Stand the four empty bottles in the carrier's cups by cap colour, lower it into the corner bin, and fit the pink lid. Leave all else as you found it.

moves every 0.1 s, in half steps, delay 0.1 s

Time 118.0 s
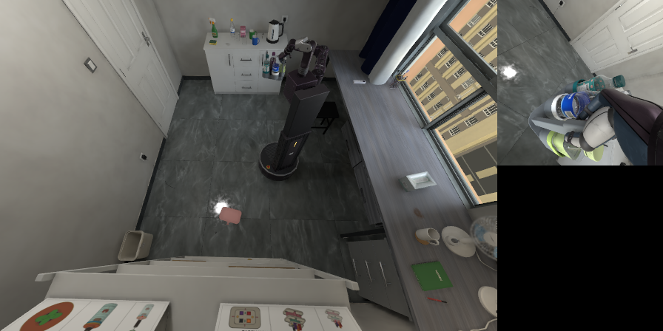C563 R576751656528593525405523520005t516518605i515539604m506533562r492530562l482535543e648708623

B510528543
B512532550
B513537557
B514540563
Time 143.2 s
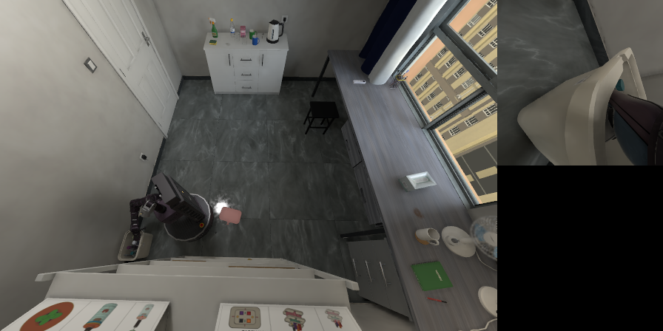C563 R200991277464592515511520403006t517517605i515538604m505533562r492530565l482535543e217910349

Rt500499500i500501500m500499500r500499500
Rt500497500i499503500m500499500r500499500
Rt500495500i499504500
Rt497493499i498519501m500502500r500502495l500499503
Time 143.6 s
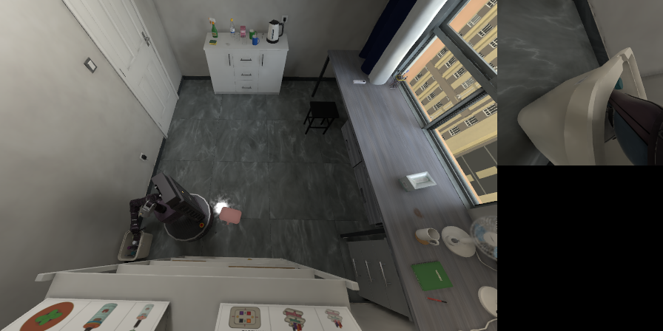C563 R200991277464592515511520403009t517515605i515540604m505533562r492530565l482535543e217910348

Rt496495499m500502499r500501495l500499504
Rt497501499i499514501m500503500r500503494l500499504
Rt498507500r500501497l500500503
Rt499508500
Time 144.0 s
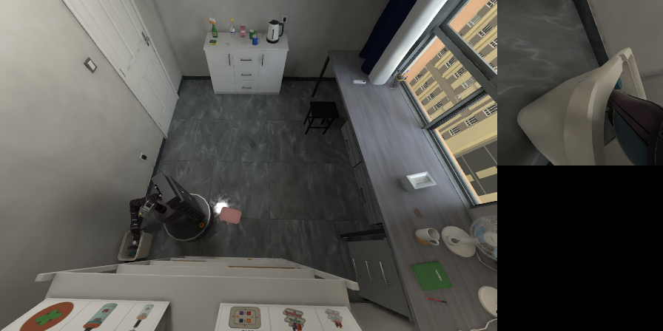C563 R200991277464592515511520403024t514510604i513558605m505535562r492531559l482534546e217910349

R502496500i500501500m500501500r500500499
R502474500t499505500l500500501
R500448498r500502498l500499502
R500428498t499504500
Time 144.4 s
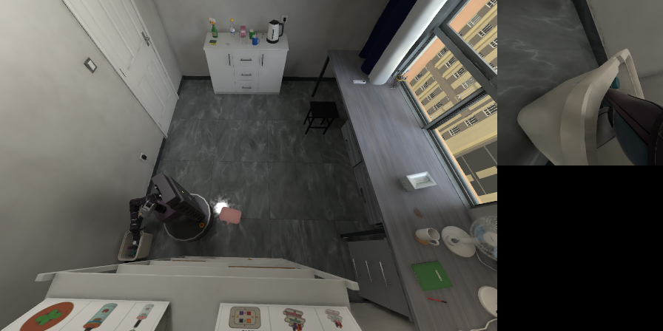C563 R200988277464592515511520403019t513516605i513560605m505536562r492532557l482534548e216909349

R500422498
R500420500t499503500
R500420500t500501500
R500418500t500499500
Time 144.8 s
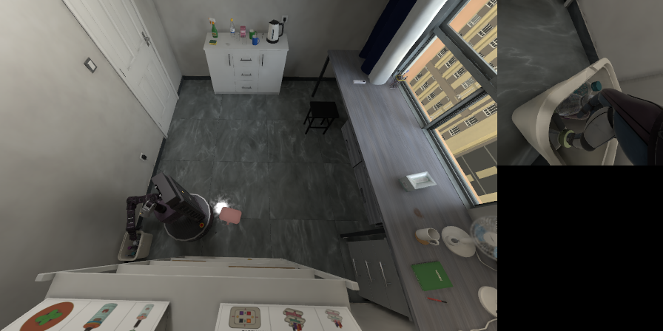C563 R200975277464592515511520403016t512519605i513560605m505536562r492534556l482533550e213901353

R500412500e486450515
R500406500e487446511
R500400500
R502404499
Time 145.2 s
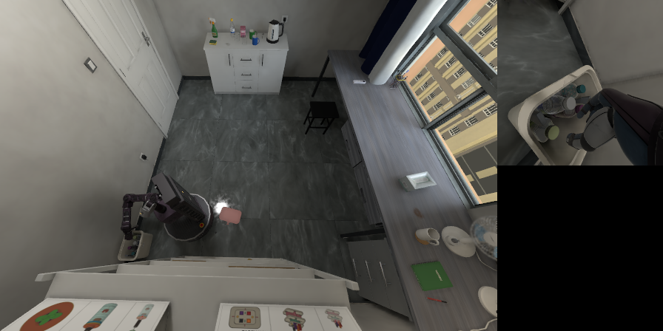C563 R200955277464592515511520403017t512519605i513560605m505536562r492534556l482533550e210892356

R502412500
R500428500
R500444500
R500470500
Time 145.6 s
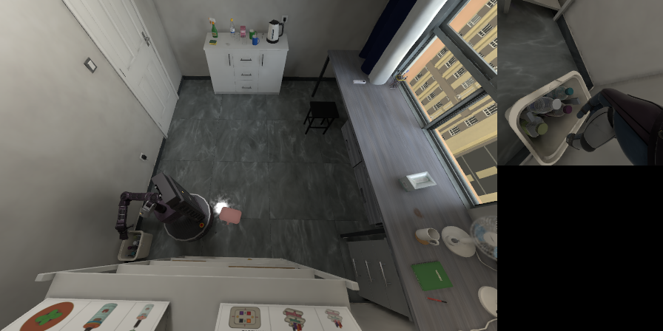C563 R200940277464592515511520403017t512518605i513560605m505536562r492534556l482533550e209884359

hold
R500498498
hold
hold
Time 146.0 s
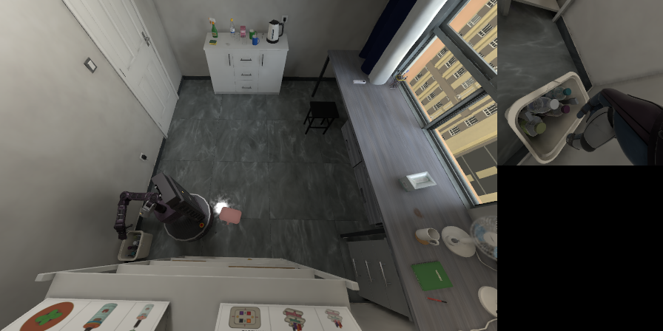C563 R200936277464592515511520403017t512518605i513560605m505536562r492534556l482533550e209882359

R502504500
R502516500e500512502
R502532500e500528502
R500546500e500544502
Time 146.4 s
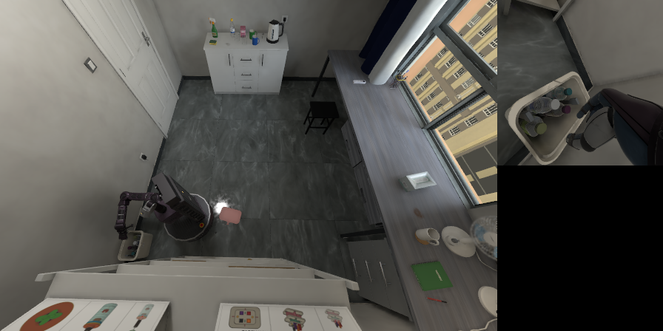C563 R200939277464592515511520403017t512518605i513560605m505536562r492534556l482533550e209883359

R500554500e500552500
R500556500e500554500
R502550500e500550500
R502548500e500550502
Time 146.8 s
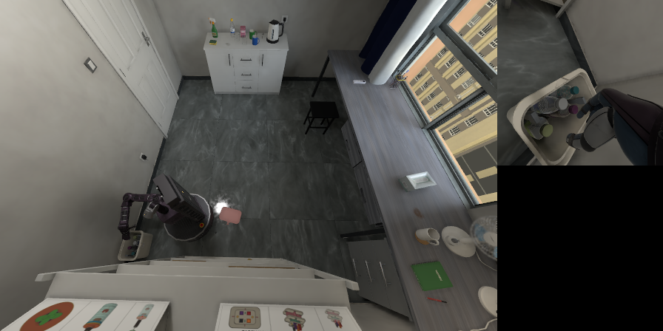C563 R200950277465592515511520403017t512518605i513560605m505536562r492534556l482533550e209893359

R500544500e500548502
R500534500e500542502
hold
hold
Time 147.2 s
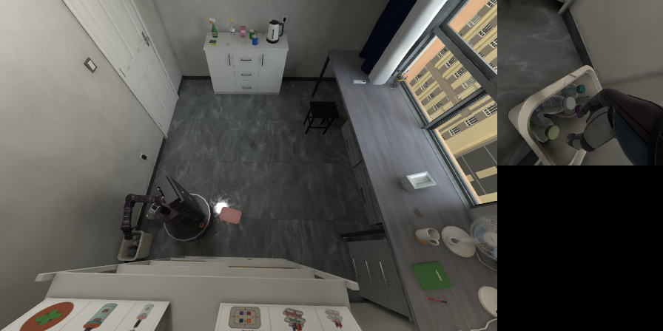C563 R200957277464592515511520403017t512518605i513560605m505536562r492534556l482533550e209902359

R500498498
hold
hold
R502500500
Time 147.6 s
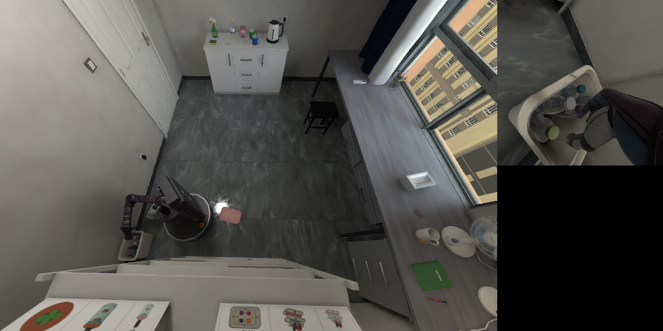C563 R200958277464592515511520403017t512518605i513560605m505536562r492534556l482533550e209903359

Rt500499500i500501501m500500501
Rt500494501i500508502m500500507r500499502l501499501
Rt500484501i501516501m499511527r500498517l502496509
Rt500476500i501522499m497535540r497521541l500506530
Rt501478498i503518498m498546533r497548543l496533539
Rt501486497i503512497m499539514r497556525l492556525
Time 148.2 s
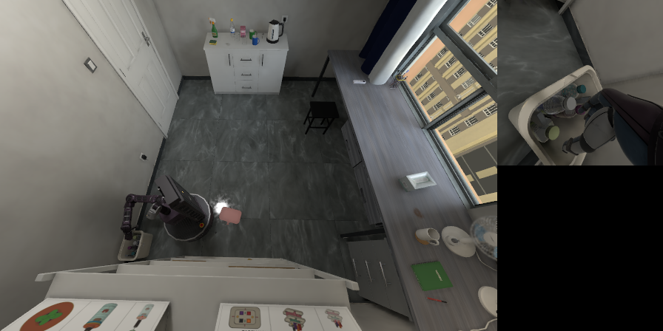C563 R200958277464592515511520403046t512504606i514577607m504547591r491533577l483530563e209903359

Ri503506499m500523502r501533506l494544507
Ri502503499m501511499r501514498l498523495
Rr501506499l500509496
R500500510498504500500t499514501i500489501m500489500r500493499l501493503
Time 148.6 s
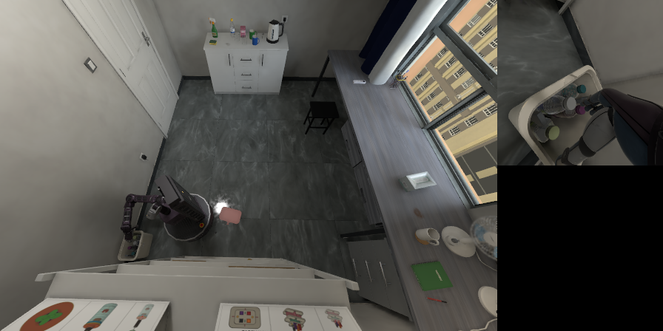C563 R200958277464592515511520403081t513490603i517588604m503588605r490586603l476583589e209903359

R499504537496512499500t500518501i500485501m500487500r500489500l500494503
R498508567494522499500t500516501i500487500m500488500r500489500l501492504
R496510592494530499500t500514500i500489500m500488500r500489500l500489502
R495512604494534499500t500513500i500488500m500488500r500489500l500488501
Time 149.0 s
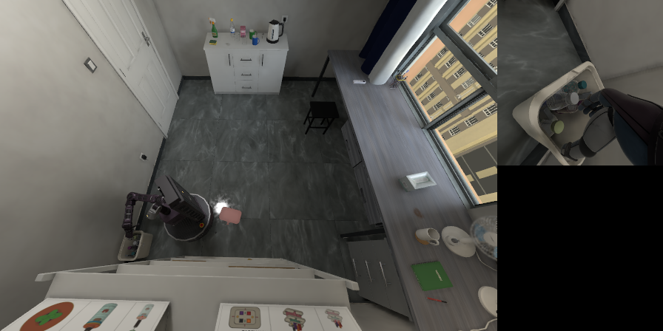C563 R200958282466593515506518402061t513504604i517576605m503578605r490579602l477579590e210904366

R496514608494536499500t500512500i500488500m500488500r500489500l500488500
R497516604492536498500t500509500i500489500m500488500r500488500l500490500
R497516594492538500500t500503500i500498500m500499500r500492500l500495500
R497520586492538498500t500499500i500498500m500498500r500497500
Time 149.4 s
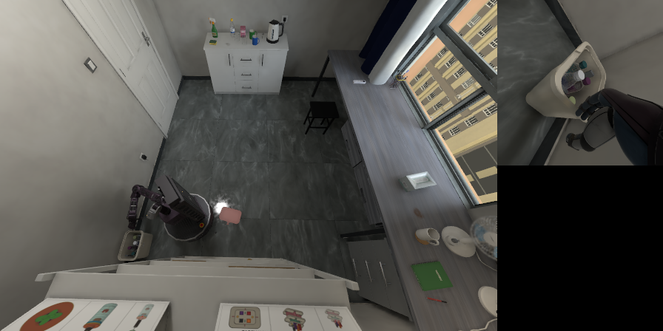C563 R199962305471594518479512403029t513520604i517561605m503562605r490564603l477563592e216904386

R496522575494538499500t500504499i500496499m500498499r500497500l500498500
R495524569494538499500t501516496i500489498m500493499
R497524563492538498500t500501500i500499500m500499500
R498526559492538498500t501509498i500495499m500497500
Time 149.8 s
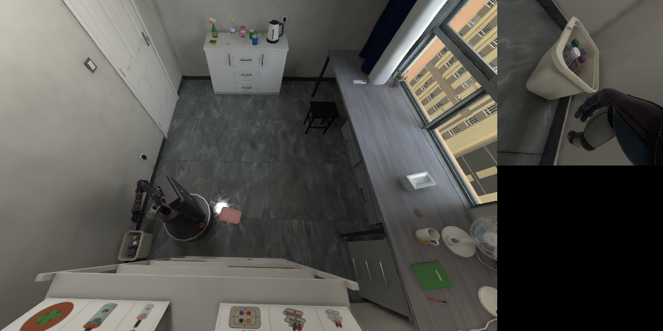C563 R198965320477595520457508410023t513522604i517557605m503559605r490559603l477560592e224904398

R497526553492536498500t499493502i500504501m500500501
R498526549494536499500
R499526547494538499500
R497526545492538500500
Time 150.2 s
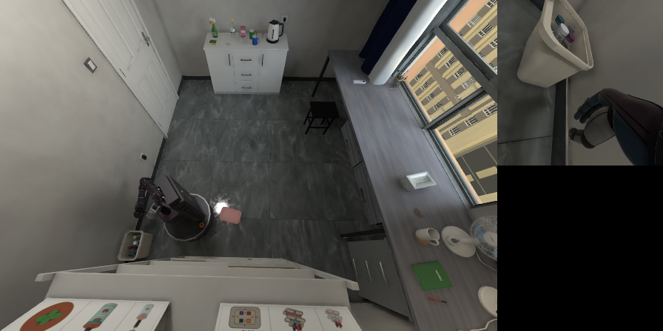C563 R198971333484597519433504426018t513525604i517555605m503557605r490557603l477559592e229903404

R498528543492538500500
R498528541492538498500
R497526536492538498500
R497526536492536498500
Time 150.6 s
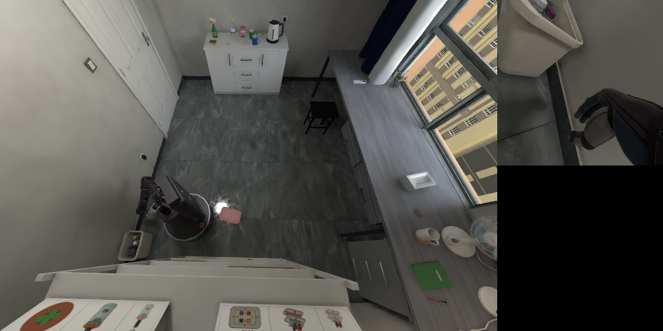C563 R197977341490598517416501446022t512523604i517557605m503557605r490557603l477559592e231903407

R499528537494536499500
R499528537494538499500
R499528537492538500500
R497526536492538500500
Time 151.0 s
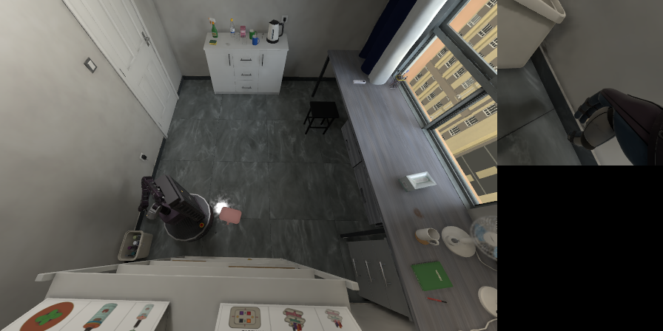C563 R197982348495599515406500466022t512523604i517557605m503557605r490557603l477559592e232904407

R497526536492538498500
R499528537492538498500
R499528539492538498500
R499528539494536499500
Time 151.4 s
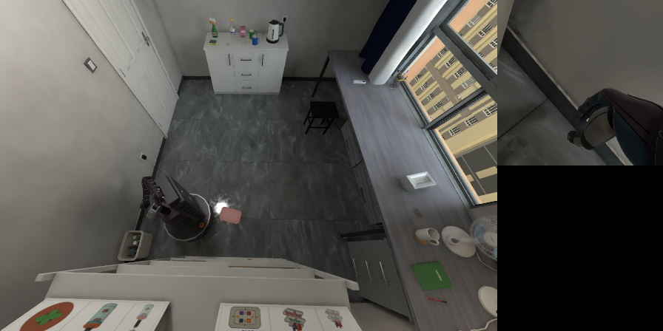C563 R197988356499600509400500496022t512523604i517557605m503557605r490557603l477559592e232904407

R499528539494536499500
R499528539492536498500
R499528539492536498500
R498526534494532500500
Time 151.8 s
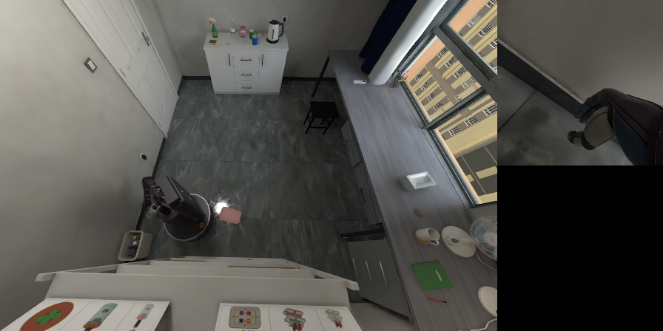C563 R196994364502600503402501521022t512523604i517557605m503557605r490557603l477559592e232905407

R499522529496526499500
R499514520496518499500
R499506512498510500500
hold
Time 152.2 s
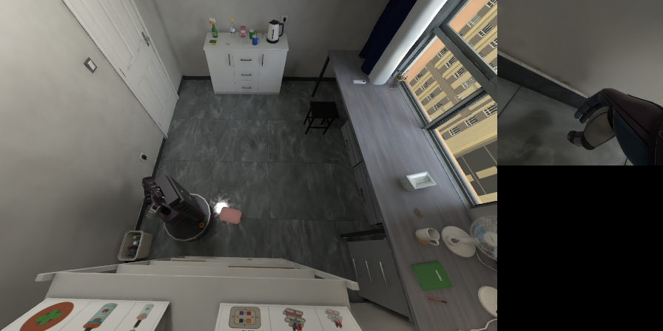C563 R196999370503600499408503539022t512523604i517557605m503557605r490557603l477559592e232906407

hold
hold
B498499502
B491495512
B480489528
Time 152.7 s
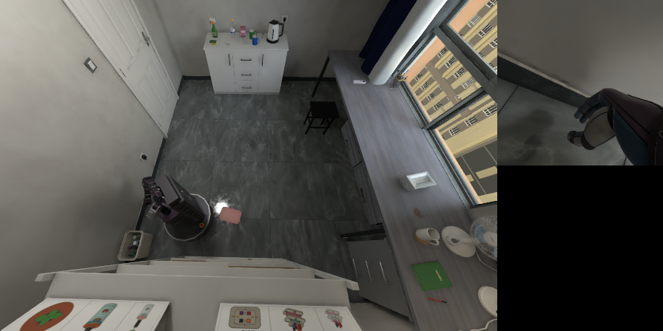C563 R196999370503600499409503540022t512523604i517557605m503557605r490557603l477559592e232906407

B469482544
B461476556
B456472564
B453470568
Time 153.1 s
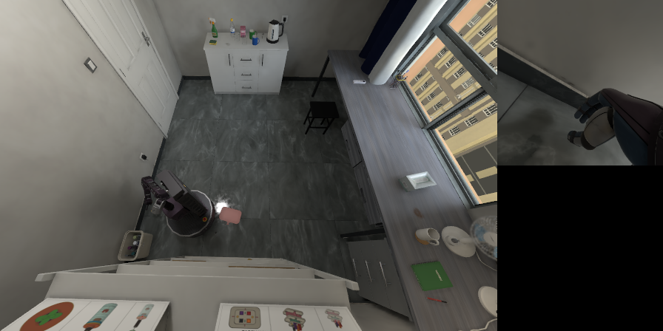C563 R197999368503600499404503529022t512523604i517557605m503557605r490557603l477559592e228906408

B452470569
B456473563
B463477554
B471483542
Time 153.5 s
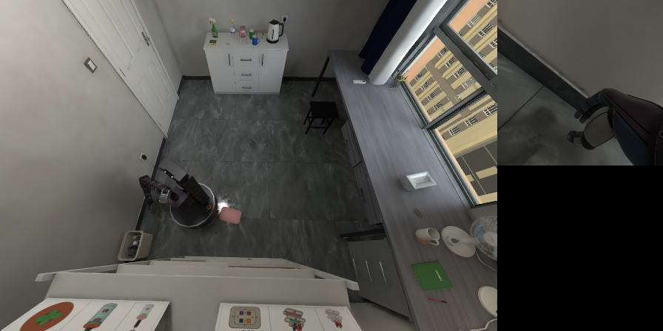C563 R200999364503600499400503509022t512523604i517557605m503557605r490557603l477559592e222906410

B482490526
B492496512
B492499511
B481498523
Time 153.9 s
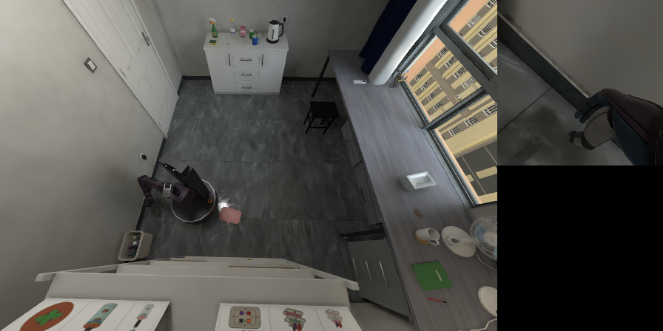C563 R201999362503600500400503500022t512523604i517557605m503557605r490557603l477559592e219906410

B467496540
B456495553
B448494563
B445493567
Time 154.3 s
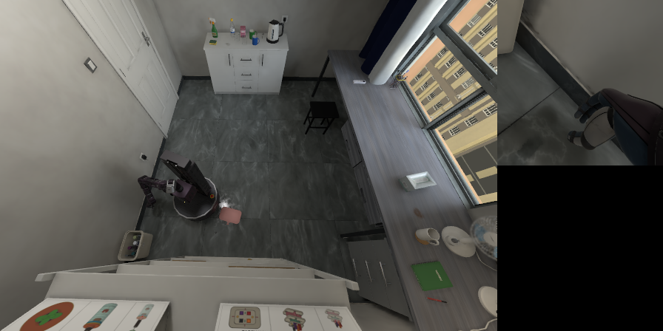C563 R206999360503600500400504492022t512523604i517557605m503557605r490557603l477559592e221906409

B445492568
B447493565
B454494556
B464496544
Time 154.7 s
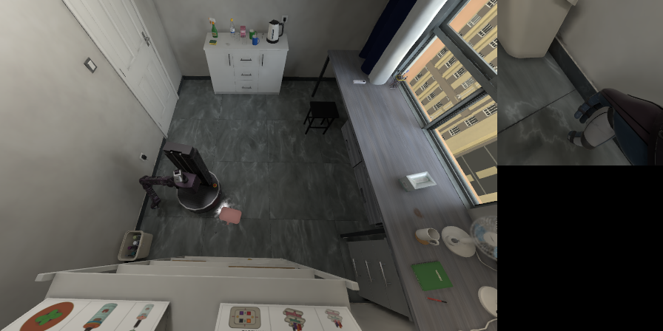C563 R222999357503600501405503470022t512523604i517557605m503557605r490557603l477559592e224906408

B476497530
B490500514
B497506509
B498516519
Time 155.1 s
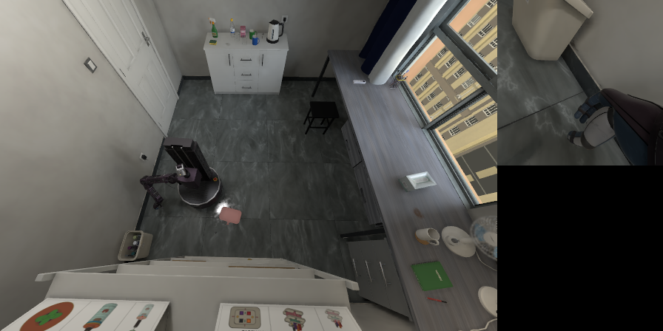C563 R229999357503600501408503460022t512523604i517557605m503557605r490557603l477559592e226907408

B494528535
B490539549
R502498500 B488547560
B486553568
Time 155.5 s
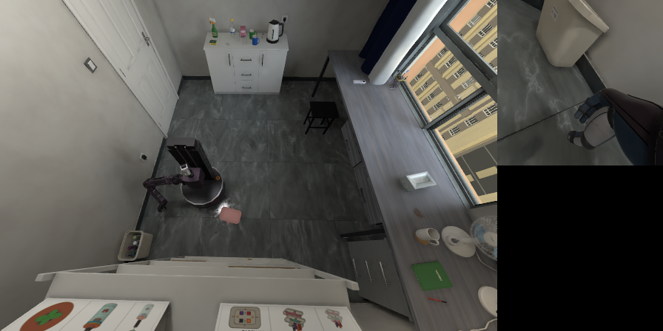C563 R242999350503600502411504454022t512523604i517557605m503557605r490557603l477559592e239906399

B485555571
B485554570
B486550565
B488545558
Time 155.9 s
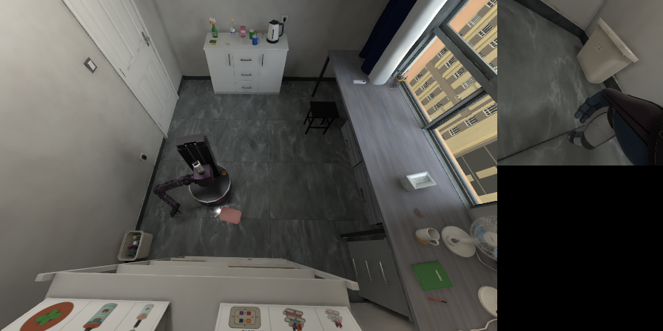C563 R288999334503600502424503435022t512523604i517557605m503557605r490557603l477559592e270907382

B491536546
B494525532
B497513516
B500507509
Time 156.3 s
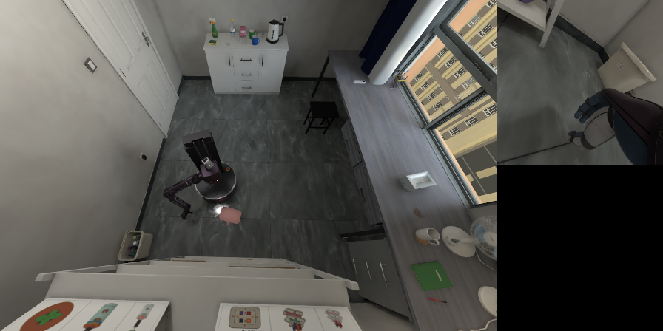C563 R318999330502600502434503425022t512523604i517557605m503557605r490557603l477559592e294907375

B503512516
B506524531
B508536545
B509544557
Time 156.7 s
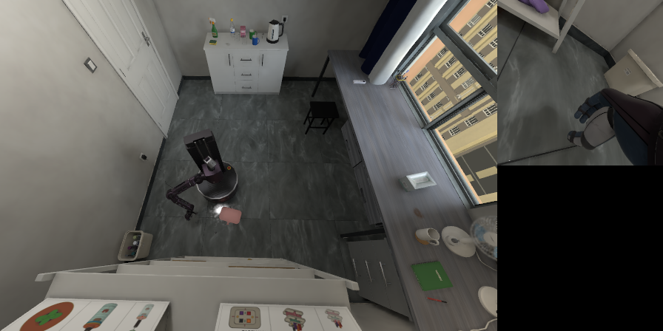C563 R331999328502600503439504421022t512523604i517557605m503557605r490557603l477559592e304906371

B509551566
B510555570
B510555570
B509552567
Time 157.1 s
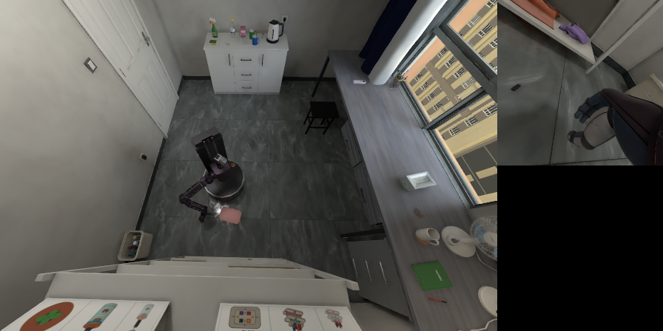C563 R374999322502600503455503411022t512523604i517557605m503557605r490557603l477559592e340906360

B508545559
B507537549
B506528536
B504516520
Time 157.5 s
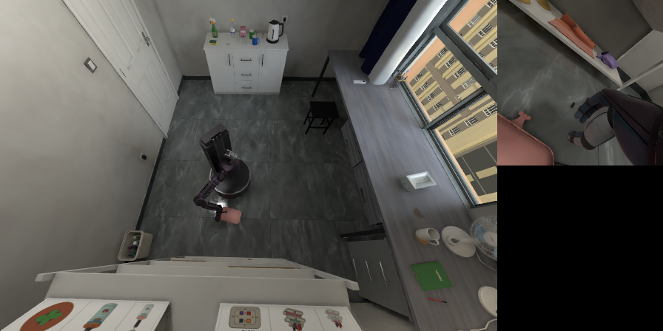C563 R416999325501600503472503404022t512523604i517557605m503557605r490557603l477559592e375907356

hold
hold
hold
hold
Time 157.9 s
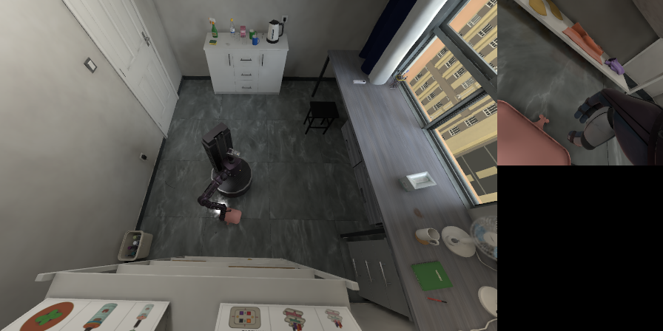C563 R425999327501600503475503403022t512523604i517557605m503557605r490557603l477559592e383907356

hold
hold
R498524500
R499554498
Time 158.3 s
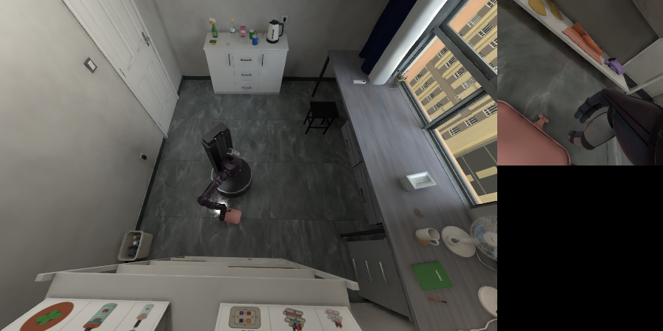C563 R424999327501600503475503403022t512523604i517557605m503557605r490557603l477559592e383907356

R497578497
R497590497
R497590497
R499584498500498500500
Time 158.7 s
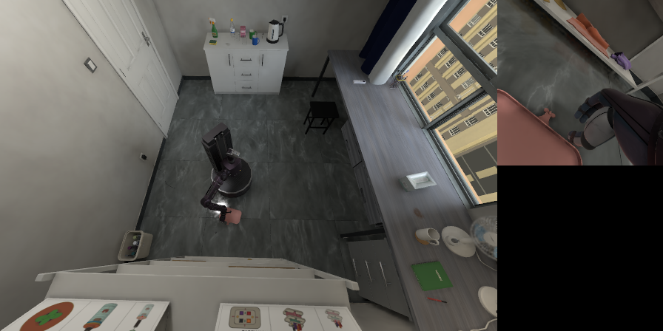C563 R424999326501600504475504403022t512523604i517557605m503557605r490557603l477559592e388915354

R498572500
R500558500
R500546500
R500538500e524530502
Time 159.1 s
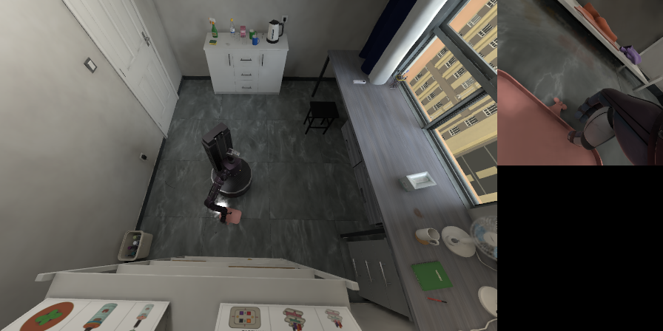C563 R423999326501600504476504403022t512523604i517557605m503557605r490557603l477559592e395926354

R500524500e518518500
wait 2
Rt501500500
hold
Rt501505500i500495500m500494500r500494500l500495500
hold
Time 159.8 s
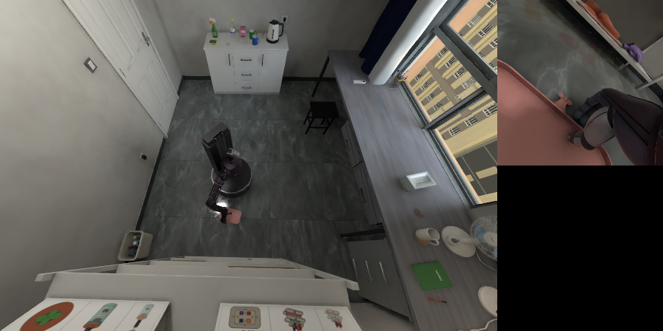C563 R423999326501600504476504403022t512522604i517557605m503557605r490557603l477559592e398929355

Ri500495500m500494500r500494499l500494500
Rt500505500i500495500m500494500r500494499l500494500
Rt500505500i500495500m500494500r500494500l500494500
Rt500506500i500495500m500494500l500494500
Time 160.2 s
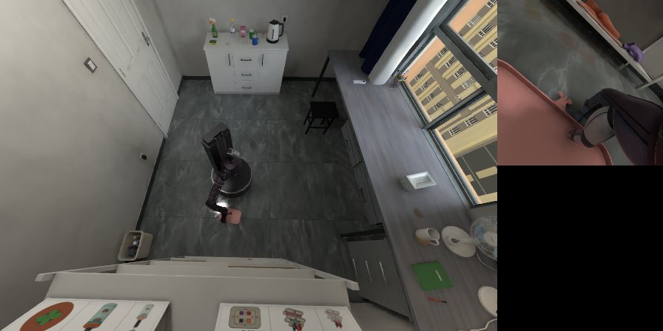C563 R423999326501600504476504403012t513526605i517551605m503550606r490550602l476552592e398929355

Rt500507499i500495500m500499499r500499500l501494500
Rt500508499i500494500r500501500
Rt500507500i500499500
Rt500506500i500500499r500501500
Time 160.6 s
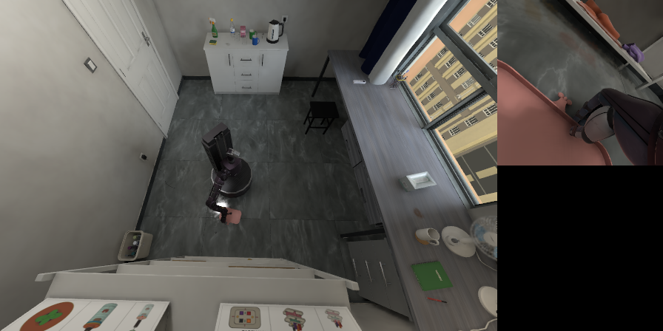C563 R423999326501600504476504403003t512531605i518546606m503547606r490547602l477545592e398929355

Rt501507497i500493497m500497499r500498499l500497500
Rt502514493i499489495m500495498
Rt503520490i499486494m500494497r500497499
Ri499489495m500496498
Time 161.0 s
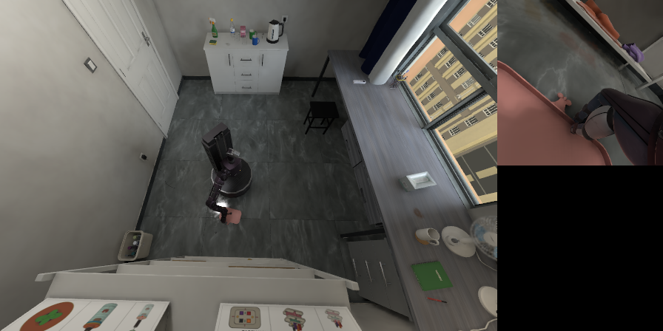C563 R423999325501600503476504403000t512534605i518544606m503546605r490547602l477542592e398929355

Rt503521491i499488495m501496499l500499500
hold
Ri499487494
hold
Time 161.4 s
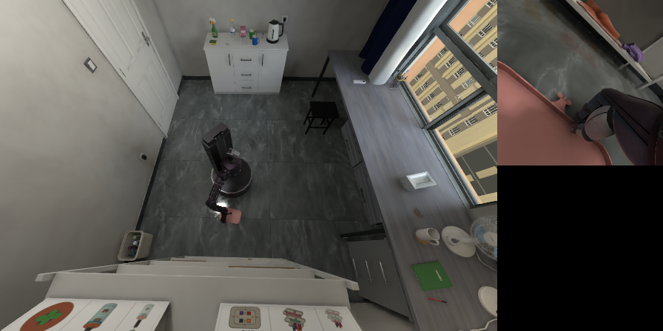C563 R423999326501600504476504403000t513534604i518544606m504545605r489546602l477541592e398929355

hold
hold
Re484512513
Re474518522
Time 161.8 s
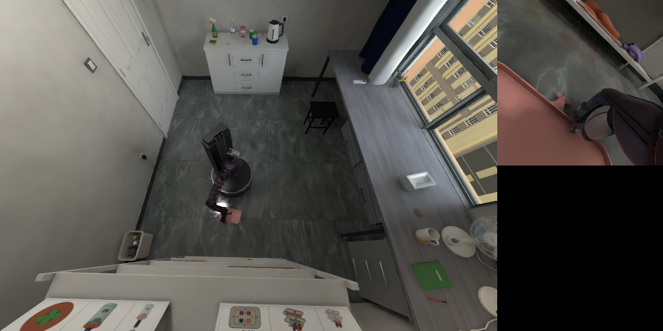C563 R423999326501600504476504403000t514534604i522543606m504545605r489546602l477540592e398929355

Rt500520491i494486494m500495498r501498499e473522526
Re475520527
Re477522527
Re478524530
